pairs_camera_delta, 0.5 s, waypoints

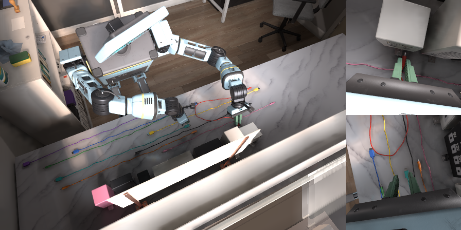R 74 23 1123, 38 30 87, 41 79 -45, 25. L 374 42 1156, 18 78 59, -91 36 -20, 9. Base. Camera 1069, 0 -50 -87

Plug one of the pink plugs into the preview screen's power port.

R: position x=+0 y=+0 z=+0 | L: position x=+7 y=+14 z=-5 rotation rx=-0.1 ry=+0.1 rz=-0.1 grip=-9 | base forward=+0 left=+0 turn_left=+0.0
